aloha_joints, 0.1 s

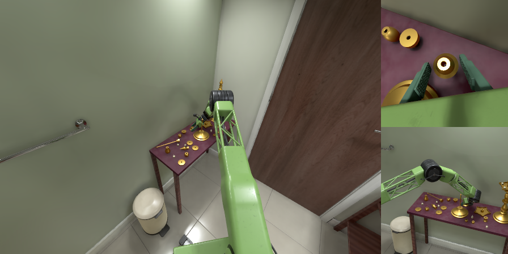R joints 9 67 67 52 57 -121, 1096 5 711, 13 64 -76, 98 -20 0, 66. Torso joints 567. Base. Head -9 35. Camera 27 182 1504, 81 -12 -58, -15 -99 0
[0.148, 1.162, 1.174, 0.899, 0.990, -2.105, 0.63, 0.567, 0.000, 0.000, 0.000, -0.150, 0.619]

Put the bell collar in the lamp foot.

[0.148, 1.163, 1.173, 0.900, 0.990, -2.106, 0.25, 0.566, 0.000, 0.000, 0.000, -0.148, 0.620]
